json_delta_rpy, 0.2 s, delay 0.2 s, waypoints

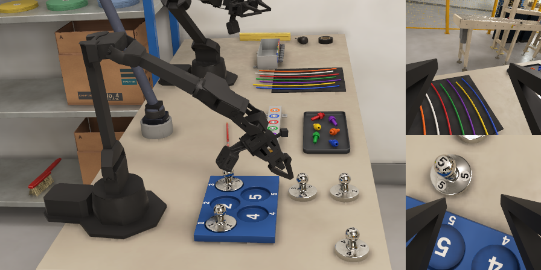R 450 -391 99, 44 23 -87, 48 -88 1, 50. L 272 507 258, 92 -37 -14, -36 -93 9, 66. Camera 611 -1611 777, -25 87 -42, 97 24 -8

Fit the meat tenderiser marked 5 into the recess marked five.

{"right": {"position": {"x": 29.3, "y": 56.7, "z": -14.0}, "rotation": {"roll": -0.5, "pitch": 0.0, "yaw": 4.5}}, "left": {"position": {"x": -0.3, "y": -0.3, "z": -0.5}, "rotation": {"roll": -0.2, "pitch": -0.1, "yaw": 0.0}}}
